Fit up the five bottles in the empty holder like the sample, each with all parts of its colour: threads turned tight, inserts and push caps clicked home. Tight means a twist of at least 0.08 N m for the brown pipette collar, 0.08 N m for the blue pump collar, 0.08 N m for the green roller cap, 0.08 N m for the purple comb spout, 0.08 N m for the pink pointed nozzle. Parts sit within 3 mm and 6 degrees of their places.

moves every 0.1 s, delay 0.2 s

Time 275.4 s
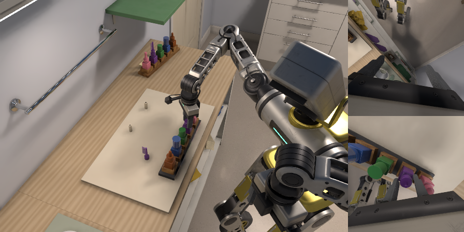C545 R516733474500600500457500590038e558658529 L553659327500600500536500407110e621614303

R500500500500443500500
R500500500500443500500
R500500500500444500500
R500500500500444499500e501503501
R500500501500444499500
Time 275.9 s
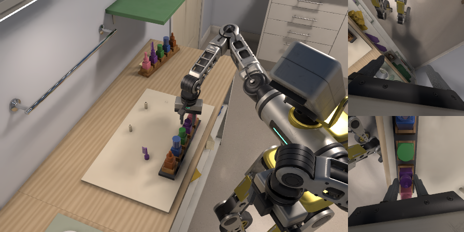C545 R516733474499600500400499504038e558657529 L553659327500600500536500407110e621614303

R500500500500444500500
R500500500500443500500
R500500500500443500500
R500500500500446500500
R500500500500456500500
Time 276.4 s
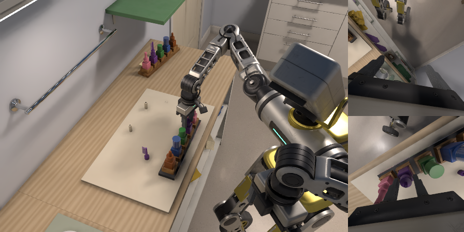C545 R516733475500600500449500414038e558658529 L553659327500600500536500407110e621615303

R500500500500468499483
R500500500500483499500
R500500500500495500500
hold
hold
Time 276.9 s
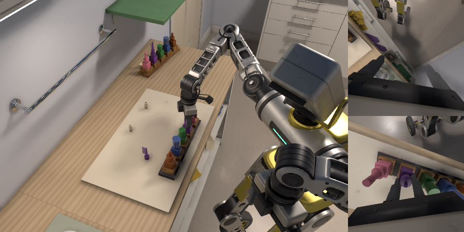C545 R516733474500600500518500402028e558657529 L553659327500600500536500407110e621615303

hold
R500500500500512500504
R500500500500525500500
R500500500500539500500e502503502
R500500500500550500500
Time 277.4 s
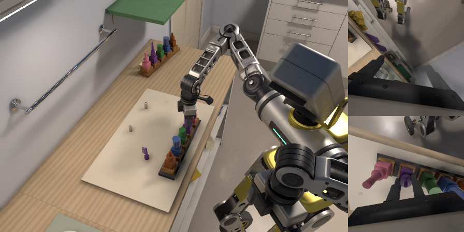C545 R516733474500600500506500400028e558657529 L553659327500600500536500407110e621615303

R500501500500554500500
R500501500500555500500
R500500500500555500500
R500500500500555500500
R500501500500555500500
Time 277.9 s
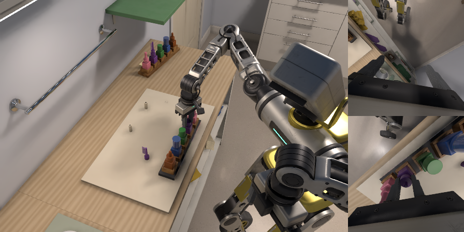C545 R516733475500600500421500438028e558658529 L553659326500600500536500407110e621615303

R500501500500555500500
R500500500500555500500
R500500500501555500500e500504501
R500501500501556500500
R500501500500556501500
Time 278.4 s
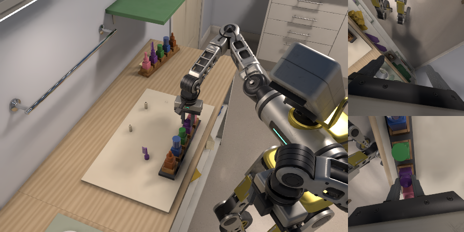C545 R516733475500600500408500538028e558657529 L553659327500600500536500407110e621615303

R500500500500555501500
R499500500500555500500
R499501500500555500500
R500501500500555500500
R500500500500555500500
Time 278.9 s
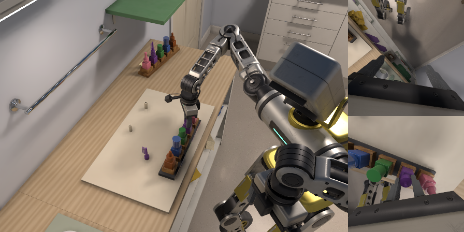C545 R516733474500600500488500599028e559658529 L553659327500600500536500407110e621615303

R499500500500553500500
R500501500501544500500e498504500
R500500500501533500500
R500500501500526500500
R500500501500524500500
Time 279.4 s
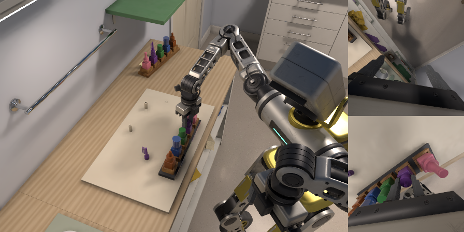C545 R516733474500600500573500568028e558658529 L553659327500600500536500407110e621614303

R500500500500523500500
R500500500500523500500
R500500500500522500500
R500500500500518500500
R500500500500510500500
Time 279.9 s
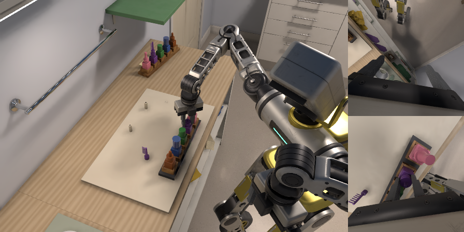C545 R516733475500600500595500530028e558658529 L553659327500600500536500407110e621614303

R500500500500504500500
hold
hold
R500500500500500500514
hold
hold
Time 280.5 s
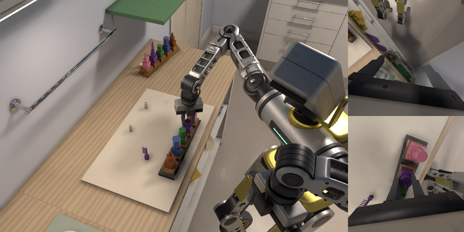C545 R516733475500600500598500518027e558658529 L553659327500600500536500407110e621614303

hold
hold
hold
R500494500
R500487500
R500480500
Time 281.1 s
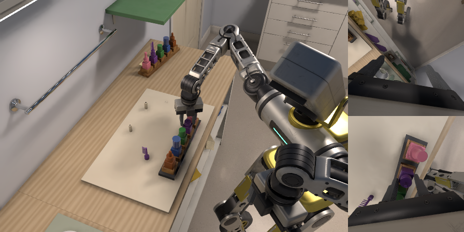C545 R516733475500600500598500518042e558658529 L553659327500600500536500407110e621614303

R500477500500499500495
R497482498500492500500
R494489496500483499500
R490494493500473499500
R487497490500465500500
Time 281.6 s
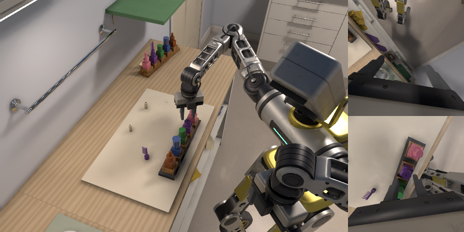C545 R515723474500600500597500526037e560657530 L553659327500600500536500407110e621614303

R485499488500462500500
R483501487500462500500
R482502487500462500500
R482502487500462500500
R482503487500462500500
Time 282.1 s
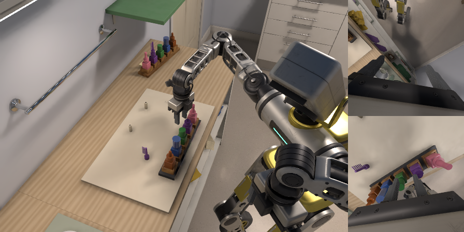C545 R507722468500600500559500581037e550664527 L553659327500600500536500407110e621614303

R482503486500462501500
R482502486500462501500
R482502486500462500500
R482503487500462500500e482510487
R482503487499461500500e484507488
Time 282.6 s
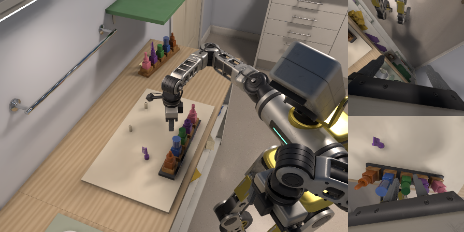C545 R497723460500600500489500599037e538674521 L553659327500600500536500407110e621614303

R481502486499461500500
R482503486500462500500
R482503487500462500500
R482503487500462501500
R482504486500462501500
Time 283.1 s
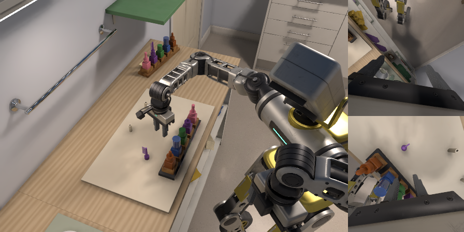C545 R487725453501600500425500566037e528680512 L553659326500600500536500407110e621615303

R482504487500461500500
R483505488500461500500
R485506489500462500500
R488507490500462500500
R490508492499462500500
